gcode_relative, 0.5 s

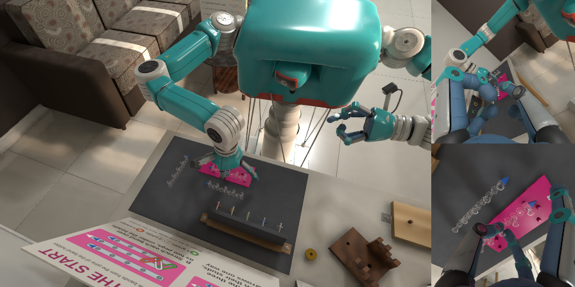R 493 -153 38, -4 0 -100, -100 9 4, 2, tips 0 -7 123, 84 0 117, 0 8 123, -84 0 117. L 368 91 181, -10 -98 -16, -99 10 6, 6, tips 0 0 123, 19 0 91, 0 -19 91, -19 0 91. Base. Camera 831 -58 649, -56 -21 -80, -27 96 -6

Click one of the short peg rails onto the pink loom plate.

T1 G91 G1 X0.4 Y-0.2 Z-8.6 A0.0 B0.0 C0.0 S0.0
T2 G91 G1 X0.0 Y0.0 Z0.0 A0.0 B0.0 C0.0 S5.9
